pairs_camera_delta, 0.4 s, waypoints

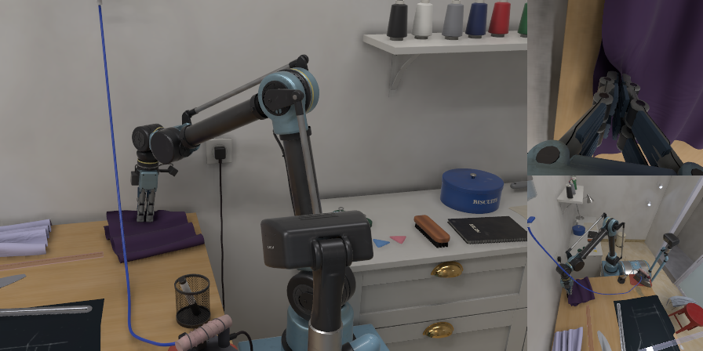R -367 124 1806, -12 94 33, 31 35 -88, 2. Camera 1636, 1 -93 -37

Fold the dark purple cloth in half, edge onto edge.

position x=+0 y=+0 z=+0 rotation rx=-0.1 ry=+0.0 rz=+0.0 grip=+48
